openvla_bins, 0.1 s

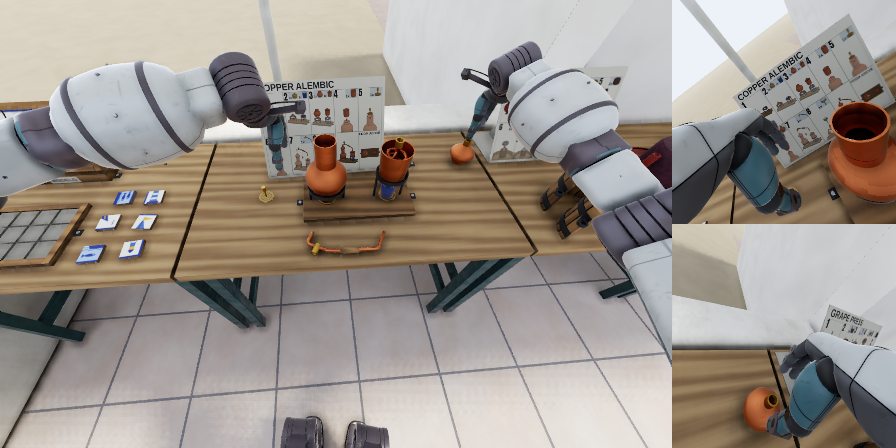R 470 -328 816, -1 58 82, 58 -66 47, 73, tips 21 11 153, 34 104 155, 9 105 155. L -157 -197 665, 0 58 81, 12 81 -58, 72, tips 22 -12 153, 34 -104 155, 9 -104 154. Base. Head 5 55. Camera 623, 0 -58 -82

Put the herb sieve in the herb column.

128 128 128 128 128 128 156 128 128 128 128 128 128 128 128 128 116 135 139 128 122 121 154 128 128 128 128 128 128 128 128 128 128 128 128 128 128
